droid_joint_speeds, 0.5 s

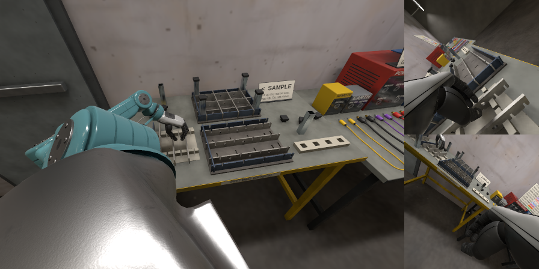R joints 106 72 -110 100 117 -51 -43, 462 -318 225, 0 1 -100, 50 87 1, 13, tips 15 33 124, 21 61 125, 5 60 125. L joints -43 42 53 95 94 -65 -58, 236 575 87, 7 -4 -100, -95 31 -8, 12, tips 15 -33 124, 21 -60 125, 4 -61 126. Torso joints 397. Base. Head 62 44. Camera 80 72 607, 34 63 -70, 88 -48 0

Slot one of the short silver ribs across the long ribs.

[0.00, 0.00, 0.00, 0.00, 0.00, 0.00, 0.00, 0.87, 0.000, 0.000, 0.000, 0.000, 0.000, 0.000, 0.000, 0.000, 0.000, -0.23, -0.10, 0.43, -0.52, 0.30, -0.38, -0.68, 0.87, 0.000, 0.000, 0.000, 0.000, 0.000, 0.000, 0.000, 0.000, 0.000, -0.001, 0.000, 0.000, 0.000, 0.00, 0.00]
